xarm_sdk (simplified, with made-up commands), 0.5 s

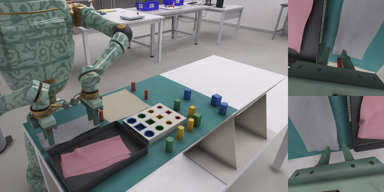R 468 -141 802, -2 0 -100, 100 -1 -2, 37. L 472 52 802, -2 -1 -100, -100 1 2, 37. Base. Camera 1198 -311 1367, -64 59 -49, 67 74 1
right.set_servo_cartesian([468.0, -140.9, 802.0, -178.6, -0.1, 89.3])
right.set_gripper_position(286)
left.set_servo_cartesian([472.4, 52.0, 802.3, 178.8, -0.4, -90.4])
left.set_gripper_position(287)
base.move(0.0, 0.0, 0.0)

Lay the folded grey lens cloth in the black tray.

right.set_servo_cartesian([461.0, -141.0, 776.7, -178.8, 0.3, 89.3])
right.set_gripper_position(332)
left.set_servo_cartesian([466.8, 50.9, 778.8, 178.9, -0.3, -90.4])
left.set_gripper_position(333)
base.move(0.0, -0.2, 0.0)
